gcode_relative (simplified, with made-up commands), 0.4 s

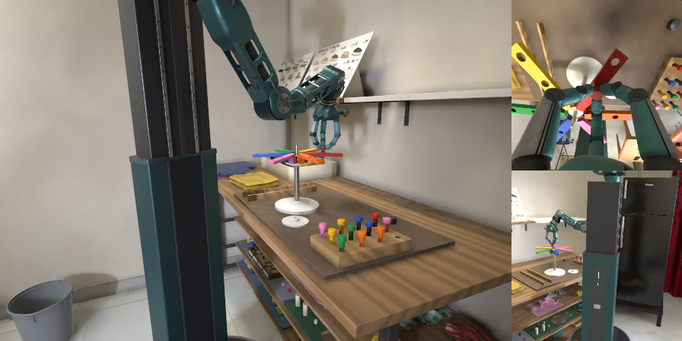R 107 477 251, -5 -5 -100, 60 -80 1, 14, tips 0 -15 151, 14 8 151, -14 8 151. Base. Camera 649 -476 401, -66 72 -21, 74 67 -3

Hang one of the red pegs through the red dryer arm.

G91 G1 X0.6 Y-0.6 Z-20.3 A-0.8 B1.6 C0.0 S0.0
